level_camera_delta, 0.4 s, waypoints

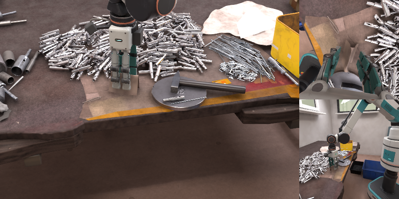R -63 591 926, 0 100 0, 22 0 98, 56. Camera 639, 0 59 81, 100 -1 0

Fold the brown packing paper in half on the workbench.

R501500500500500500462
